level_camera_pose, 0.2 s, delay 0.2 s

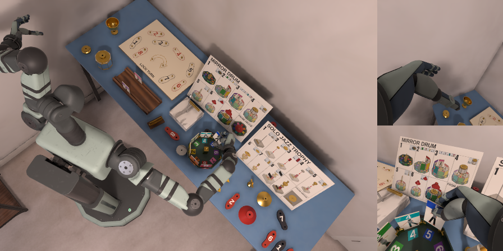R 287 1427 457, -44 77 46, 72 0 69, 0, tips 12 32 104, 20 44 105, 4 42 105, -9 36 47. L -562 1097 822, 64 46 61, 66 8 -75, 81, tips 13 10 103, 18 -89 104, 3 -89 105, -11 -90 102. Base. Camera 1586, 8 94 33, 100 -9 0
R572857364456577546572500569000t500500500i500500500m500500500r500500500 L359774455564546561566508425081t500500500i500500500m500500500r500500500 B500500500

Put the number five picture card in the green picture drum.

R571857363456571555569487571000t500513495i500496499m500492495
